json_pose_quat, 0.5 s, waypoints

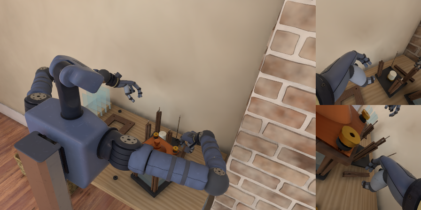R 494 -314 982, 20 1 -98, 37 92 8, 38, tips 15 20 124, 24 73 126, 6 73 126, -10 40 66, -21 39 59. L 545 48 1129, 0 -59 -80, -99 13 -10, 38, tips 15 -21 124, 24 -73 126, 6 -73 126, -10 -40 66, -22 -39 59. Base. Camera -450 -606 1994, 71 36 -61, 51 -86 7
{"right": {"position": [0.494, -0.314, 0.982], "rotation": [0.096, 0.194, 0.976, 0.024], "gripper": 0.038, "thumb": [0.015, 0.020, 0.124], "index": [0.024, 0.073, 0.126], "middle": [0.006, 0.073, 0.126], "ring": [-0.010, 0.040, 0.066], "little": [-0.021, 0.039, 0.059]}, "left": {"position": [0.545, 0.048, 1.129], "rotation": [0.201, 0.614, -0.724, 0.240], "gripper": 0.038, "thumb": [0.015, -0.021, 0.124], "index": [0.024, -0.073, 0.126], "middle": [0.006, -0.073, 0.126], "ring": [-0.010, -0.040, 0.066], "little": [-0.022, -0.039, 0.059]}, "base": [0.000, 0.000, 0.000]}

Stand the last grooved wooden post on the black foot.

{"right": {"position": [0.505, -0.284, 0.902], "rotation": [0.140, -0.051, 0.989, 0.024]}, "left": {"position": [0.486, 0.110, 1.272], "rotation": [0.002, 0.576, -0.816, 0.039], "middle": [0.006, -0.073, 0.125], "little": [-0.021, -0.039, 0.059]}}
